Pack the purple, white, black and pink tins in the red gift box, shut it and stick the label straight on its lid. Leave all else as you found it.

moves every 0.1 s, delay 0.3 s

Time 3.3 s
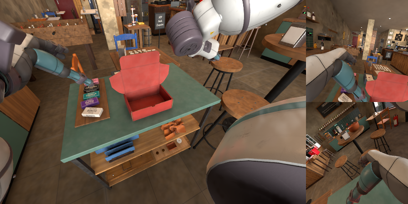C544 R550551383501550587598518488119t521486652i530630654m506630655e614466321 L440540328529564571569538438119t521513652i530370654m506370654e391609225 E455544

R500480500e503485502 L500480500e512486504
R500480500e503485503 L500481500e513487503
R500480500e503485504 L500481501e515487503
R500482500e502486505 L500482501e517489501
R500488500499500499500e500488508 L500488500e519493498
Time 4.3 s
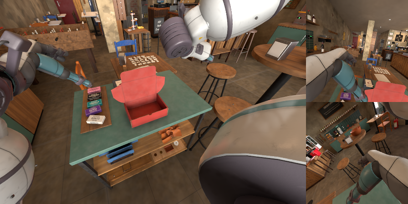C544 R546555388502550586598517488119t521486652i530630654m506630655e613473329 L435545332529565570569537438119t521513652i530370654m506370654e402620232 E455544

hold
B500500496
B500501486
B500502472
B500502459
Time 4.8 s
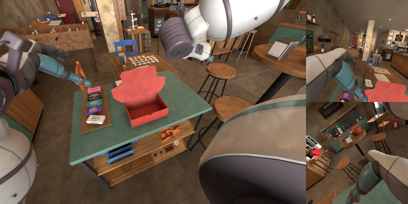C544 R546554388502550586598517488119t521486652i530630654m506630655e613474329 L435544332529565571569537438119t521513652i530370654m506370654e404621232 E455544

B499502447
B499503438
B499504431
B500504426
B500504424
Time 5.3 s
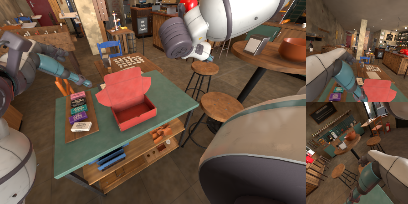C544 R546554388502550586598517488119t521486652i530630654m506630655e610473331 L435544332529565571569537438119t521513652i530370654m506370654e403620229 E455544

B500504425
B499504429
B499504436
B499503445
B500502456
